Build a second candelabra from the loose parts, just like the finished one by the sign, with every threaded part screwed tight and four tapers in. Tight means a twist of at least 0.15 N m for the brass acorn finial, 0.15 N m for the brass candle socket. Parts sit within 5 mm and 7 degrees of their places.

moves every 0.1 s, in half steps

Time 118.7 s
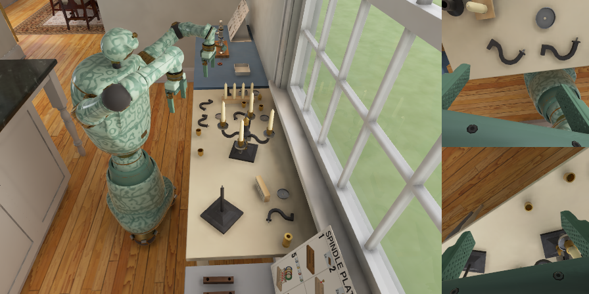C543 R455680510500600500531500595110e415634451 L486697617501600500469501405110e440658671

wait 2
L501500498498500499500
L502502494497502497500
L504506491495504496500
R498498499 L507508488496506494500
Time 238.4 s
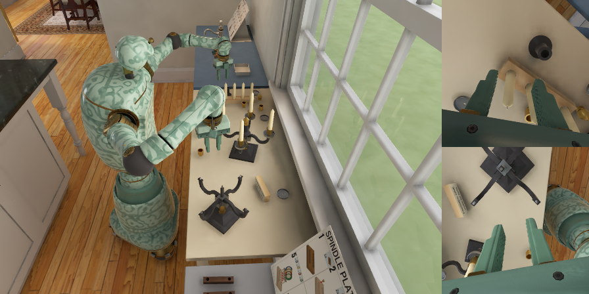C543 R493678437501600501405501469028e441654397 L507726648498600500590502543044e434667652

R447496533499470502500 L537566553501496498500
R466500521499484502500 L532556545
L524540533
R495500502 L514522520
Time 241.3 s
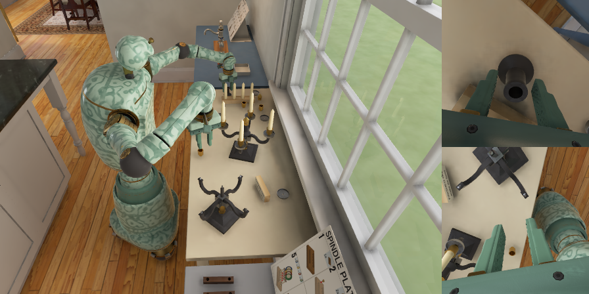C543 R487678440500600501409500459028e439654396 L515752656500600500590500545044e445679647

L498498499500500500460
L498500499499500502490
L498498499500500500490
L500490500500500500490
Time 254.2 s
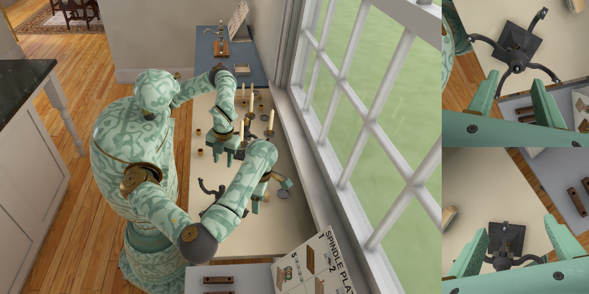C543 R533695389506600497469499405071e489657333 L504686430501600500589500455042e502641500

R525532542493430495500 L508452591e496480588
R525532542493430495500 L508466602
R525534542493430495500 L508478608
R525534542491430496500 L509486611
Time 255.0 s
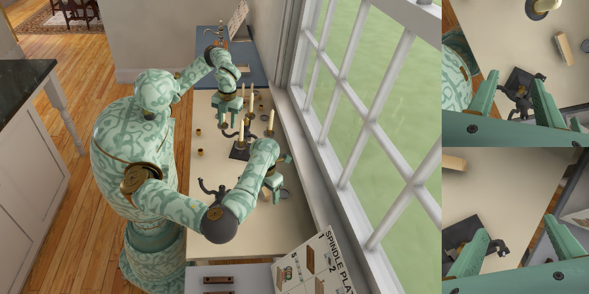C543 R544710407515599494566486427071e501658346 L508679474501600500589499455042e495639542

R525532542488432498500 L509500611
R525532542486432497500 L508502612
R525532542486432497500 L510502613
R523532541486432497500 L510502613
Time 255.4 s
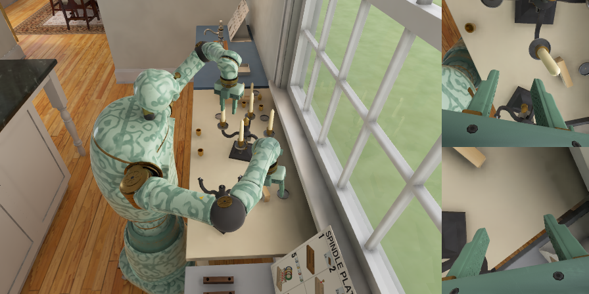C543 R550717416519598493593480470071e506659355 L510679498501600500589499455042e483642561

R523532541484430498500 L509500611502500501500
R523532541484430498500 L509500611
R523532541484432498500 L509502611
R523532541481432499500 L509502609
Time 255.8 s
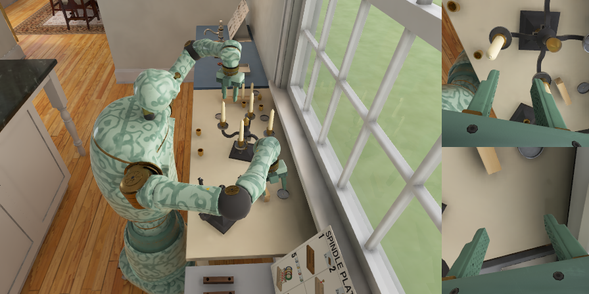C543 R555724424524597492595479522071e511660364 L512679521500600499589500455042e470646574

R525532542481434499500 L510502602
R525532542481434499500 L508502591
R523532539481432499500 L506502569
R523532539479432498500 L505500543
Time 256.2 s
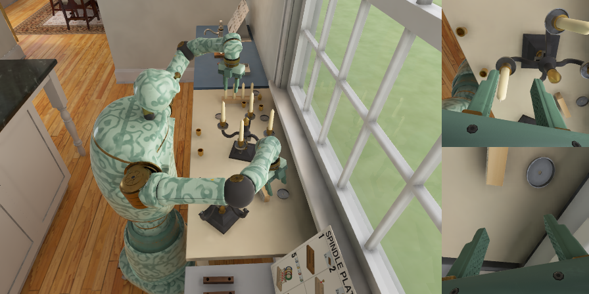C543 R561731433528596490572486568071e514662375 L514679538500600499589500455042e461650580

R526534544478434500500 L503500520
R529538548478438500500 L500500506502500501500
R529540552483448500500
R527538551487462499500
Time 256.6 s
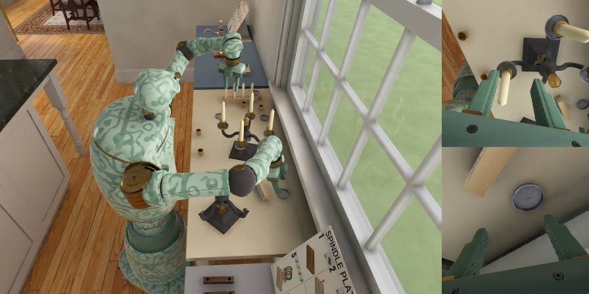C543 R567740444531594489538498593071e517665388 L514679539500600500589500455042e460650580

R522530538492478499500
R514518525
R506508513501498498500
hold
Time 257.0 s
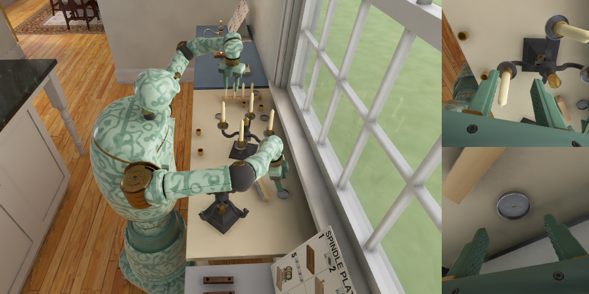C543 R570744448532594489531501595071e517670396 L514679539500600501589500455042e460650580

hold
R498500499
R501508498
R503520497
R508536497
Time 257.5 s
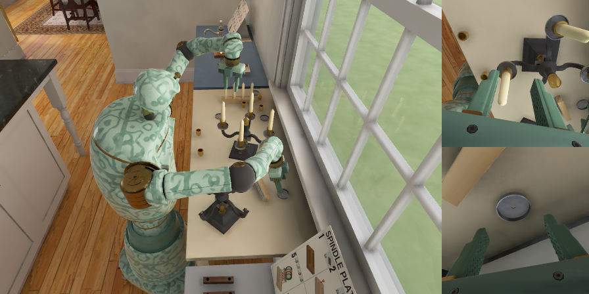C543 R570746448532594489531500595071e517671396 L514679539500600501589500455042e460650580

R510548495
R513550494
R511544494
R508530495
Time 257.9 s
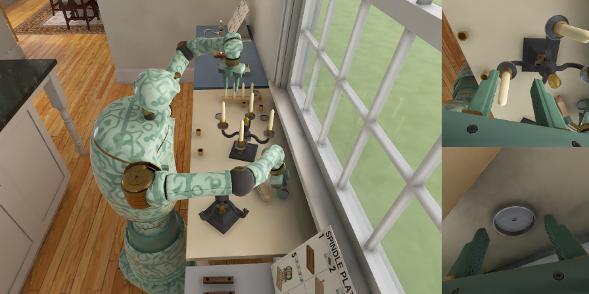C543 R573756447532594489532501595071e517678398 L514679539500600501589500455042e460650580

R505516498
hold
hold
R498500499
hold
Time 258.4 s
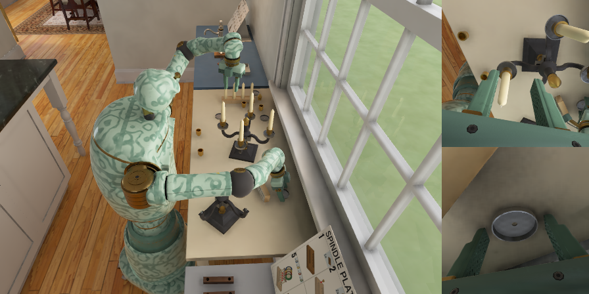C543 R574758447532594489532500595071e517680398 L514679539500600501589500455042e460650580

R498500499500500500460
R500498500500500500460
R500498500500500500460
hold
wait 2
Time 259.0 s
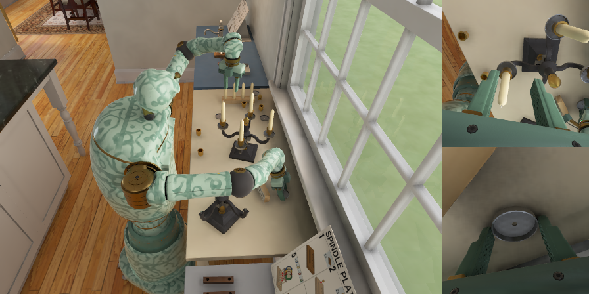C543 R574758447532594489532500595054e517680398 L514679539500600501589500455042e460650580

R497500501500500500460
R498500499500500500490
R498498499500500500490
R498490499500500500490
R498478499
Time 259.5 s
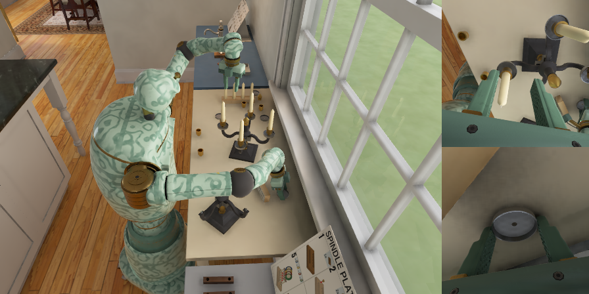C543 R574758447532594489531501595054e517680398 L514679539500600501589500455042e460650580

R495460492
R488444480
R478434462501502503500
R467432447502504505500
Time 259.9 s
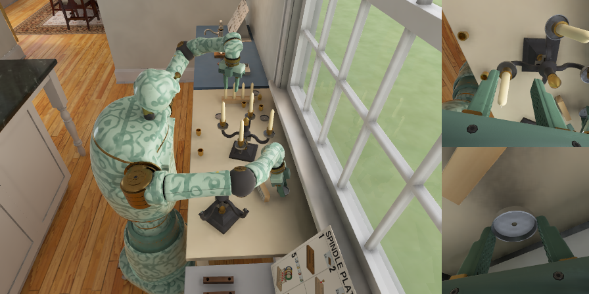C543 R571747443532594489532500595054e517671391 L514679539500600500589500455042e460650580

R459432435503506508500
R452434430505508508500
R451434427505510510500
R451432427505512510500
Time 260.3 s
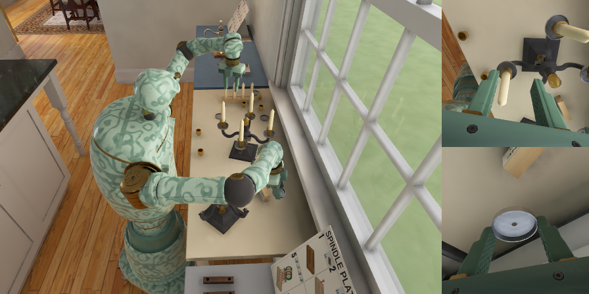C543 R562733429527596491536498593054e514660373 L514679539500600500589500455042e460650580

R452432426506512513500
R452432426506512513500
R452432426504512512500
R451432427504510512500
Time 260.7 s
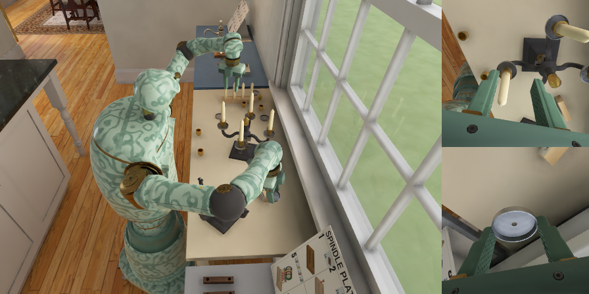C543 R552719414520598494544497590054e505651356 L514679539500600500589500455042e460650580

R451434427504510512500
R451434427505512510500
R452432426505512510500
R450432425504512512500
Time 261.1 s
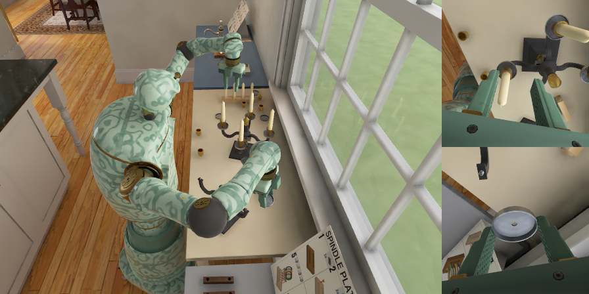C543 R541705398512599497551496586054e492646342 L514679539500600500589500455042e460650580

R449432427503512514500
R451432427502512511500
R454430426502510511500
R453432428502510511500
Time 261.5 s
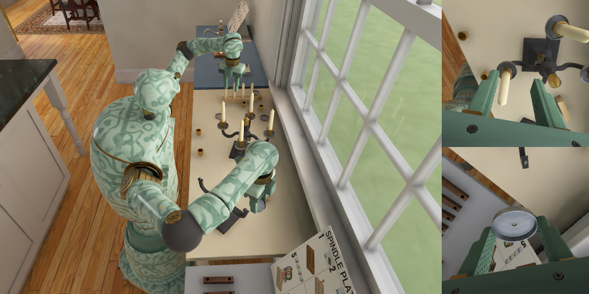C543 R531690383504600499558498582054e479644332 L514679539500600500589500455042e460650580

R455436433501508509500e452504469
R459444439500506506500e461508474
R471458454e473510481
R482472469e485506490
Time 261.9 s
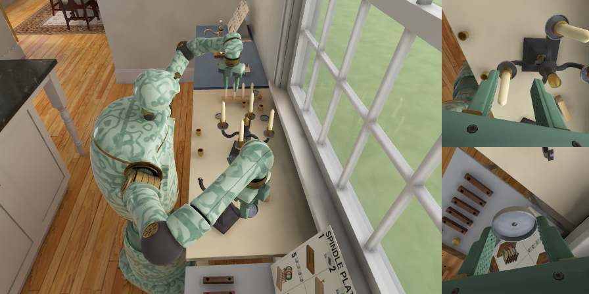C543 R523679371500600501561499579054e470645326 L514679539500600500589500455042e460650580

R491486486e495504496
hold
hold
hold
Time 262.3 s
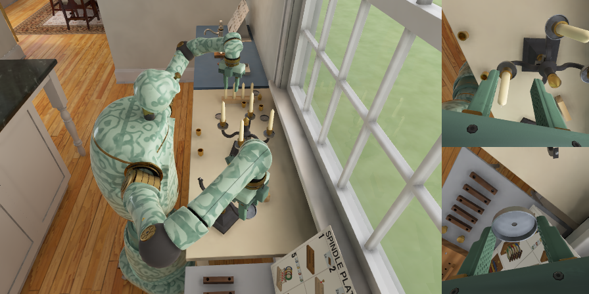C543 R522677369500600500561500579054e470646326 L514679539500600501589500455042e460650580

B500504500
B500511500
B500520500
B500528501
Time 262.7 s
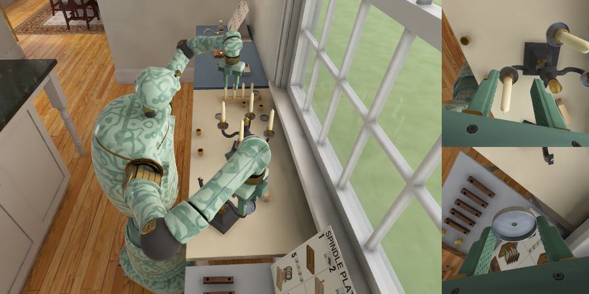C543 R521678375500600501561500579054e469646330 L514679545500600501589501455042e460650584

B500535501
R499498502 B501542500
B501548500
B500553501
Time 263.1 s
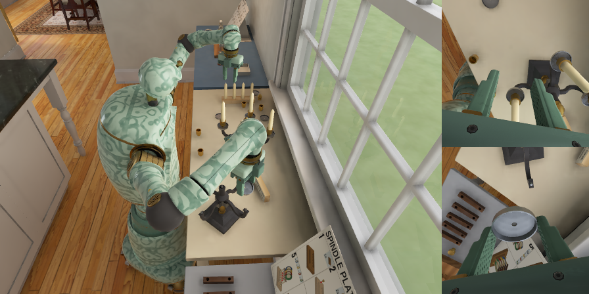C543 R521678394500600500561500579054e469646348 L513679564500600501589501455042e459650602

B500556501
B500559501
B501561501
B501561501
